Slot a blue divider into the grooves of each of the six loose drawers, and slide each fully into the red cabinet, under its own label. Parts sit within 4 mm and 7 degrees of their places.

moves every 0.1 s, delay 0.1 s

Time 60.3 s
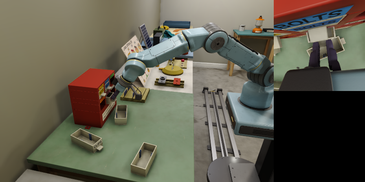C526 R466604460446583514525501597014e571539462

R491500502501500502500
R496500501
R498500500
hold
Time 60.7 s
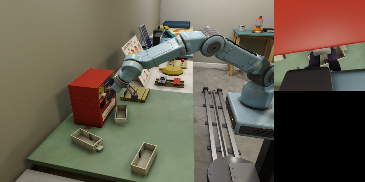C526 R463604461444582514525500597014e570541462

hold
R505500499
R511500499500499500500
R520499501501494498500
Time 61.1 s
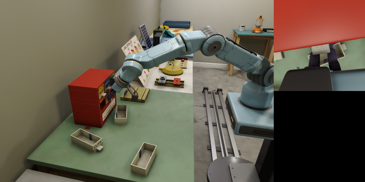C526 R465604460444582514524500597014e571539461

R527501507502488494500
R527503521504479490500
R523505532505471488500
R519506536504467489500
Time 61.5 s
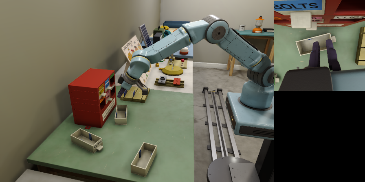C526 R476606469453588503494493600014e575528475

R517506536503465490500
R515506536501465492500
R515507536499465493500
R515506537499465495500
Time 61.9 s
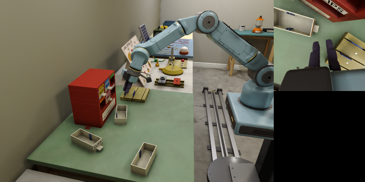C526 R484608484468593483443495582014e574528502

R515506537497465497500
R515507536496465498500
R513509534495467500500
R513511530494471502500
